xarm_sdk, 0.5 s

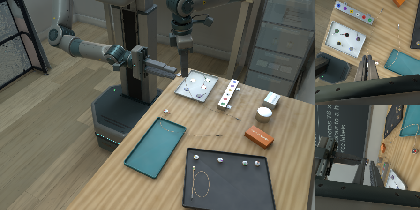R 385 492 144, 1 100 0, 0 0 -100, 16. L 375 536 155, -6 9 -99, 85 53 0, 5. Camera 1120 831 721, -65 -36 -67, -48 88 0
right.set_servo_cartesian([385.3, 491.6, 144.0, -90.1, 0.1, -0.4])
right.set_gripper_position(104)
left.set_servo_cartesian([374.7, 536.3, 155.0, 179.8, -6.2, 122.3])
left.set_gripper_position(32)

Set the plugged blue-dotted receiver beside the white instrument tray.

right.set_servo_cartesian([482.6, 456.6, 144.1, -90.0, 0.1, -9.9])
left.set_servo_cartesian([394.8, 547.3, 104.5, 179.7, -6.4, 103.4])
left.set_gripper_position(0)
